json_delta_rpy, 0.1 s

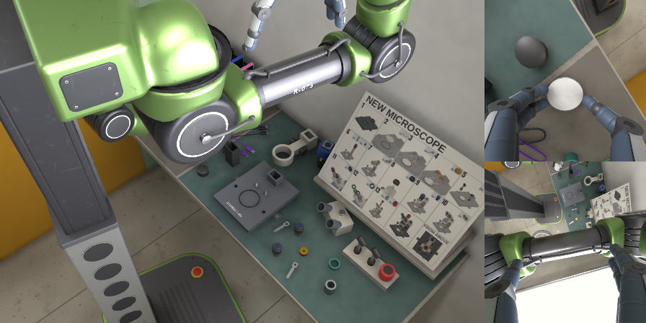R 276 -199 1569, 0 0 -100, 100 0 0, 126, tips 0 -75 146, 12 74 147, -12 74 147. L 245 314 748, 0 0 -100, -86 51 0, 51, tips 0 35 146, 12 -33 147, -12 -33 147. Base. Camera -59 -692 1991, 28 56 -78, 89 -45 0

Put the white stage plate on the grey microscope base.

{"left": {"rotation": {"roll": 0.0, "pitch": 0.0, "yaw": -0.2}, "grip": 0.41}}
